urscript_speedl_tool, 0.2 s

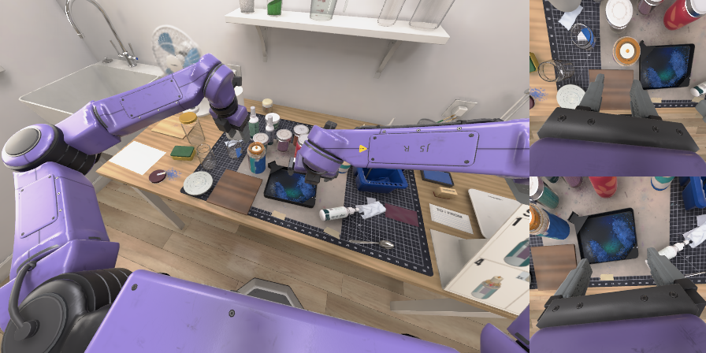R 132 417 322, 10 90 42, 97 0 -23, 94. L -82 380 451, 15 95 26, 88 0 -48, 45. Base. Head 12 53. Camera 611, 0 80 60, 100 0 0

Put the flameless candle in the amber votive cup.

speedl(in_tool([0.000, 0.000, 0.000, 0.00, 0.00, 0.00]), a=5) # right
rq_move(0) # right
speedl(in_tool([-0.192, -0.054, -0.096, 0.00, 0.31, -0.04]), a=5) # left
rq_move(66) # left
set_base([0.000, 0.000, 0.00])
set_head([0.00, 0.00])
